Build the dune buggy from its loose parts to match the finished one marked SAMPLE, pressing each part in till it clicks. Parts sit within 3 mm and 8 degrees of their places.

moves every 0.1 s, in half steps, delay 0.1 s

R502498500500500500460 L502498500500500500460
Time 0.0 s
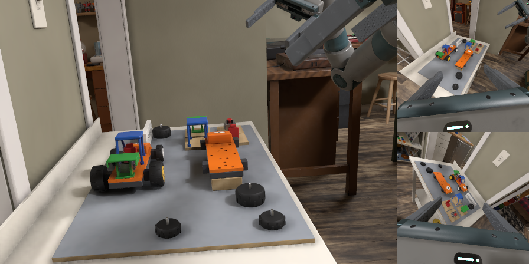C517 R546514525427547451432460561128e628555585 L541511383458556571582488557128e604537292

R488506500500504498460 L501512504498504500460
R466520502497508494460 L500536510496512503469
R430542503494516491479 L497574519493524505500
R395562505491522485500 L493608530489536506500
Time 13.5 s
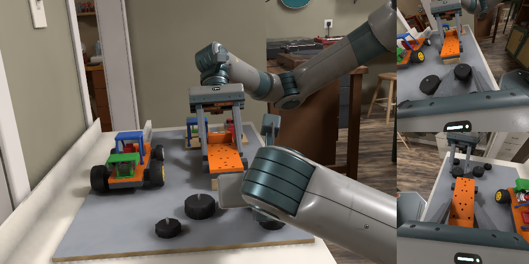C517 R507573448501571429400500498066e565559547 L517579411498548587600500502052e596570326

hold
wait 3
L502472500e492494503
L502442500e484484501
L502402502498496498500
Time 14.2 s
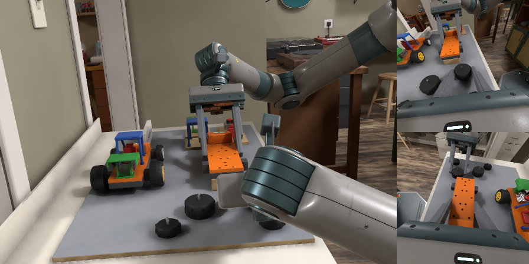C517 R507573448501571429400500498066e565559547 L517578411499548587600500502052e596570326

L503384504493492493500
L506402511480480479500
L509438521468468467500
L513474528458458456500
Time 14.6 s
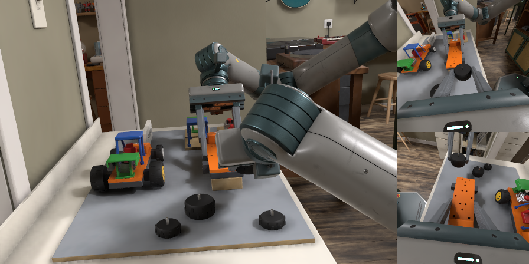C517 R507573448501570429400500498066e565559547 L517561412497553585600496507052e590562324

L513494530456454454500
L515502530454452453500e437438537
L515504530453452451500
L517504530451452451500
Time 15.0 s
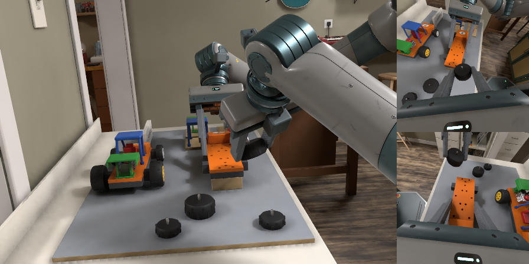C517 R507573448501571429400500498066e565559547 L519559417494573568590475536052e581551325

L517502530451452451500e427416565
L517502530451452451500e428392558
L517500530451452451500e432370556
L519502529451452451500e437360563
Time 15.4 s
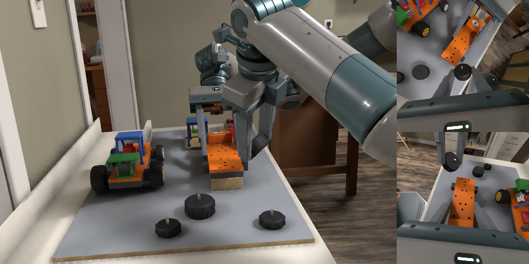C517 R507573448501571429400500498066e565559547 L522560423505592540562466571052e566531338

L519500529454452453500e445360574
L519500529454452453500e455370586
R504498499 L517498528454450453500e463390605
L519502527454452453500e469414623
